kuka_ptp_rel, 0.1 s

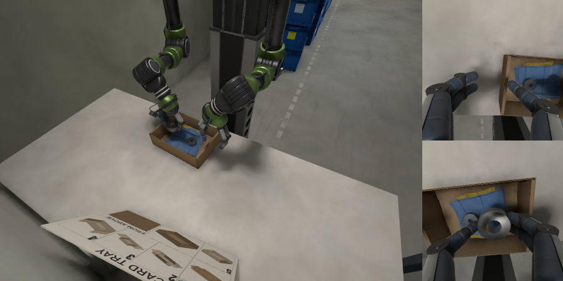R joints -23 -11 117 36 -88 117, 361 -31 117, 0 0 -100, 1 -100 0, 47, tips 0 -31 145, 12 32 146, -12 33 146. L joints 6 -17 127 42 -103 94, 371 178 152, 14 0 -99, 0 -100 0, 51, tips 0 35 146, 12 -33 146, -12 -33 147. Torso joints 718. Base. Camera 756 440 693, -54 -37 -76, -56 83 -2

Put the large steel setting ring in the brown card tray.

R: PTP_REL {A1 -0.09, A2 -0.19, A3 -1.17, A4 0.03, A5 1.15, A6 -0.73}
R: GRIP(32.3)
L: GRIP(51.1)
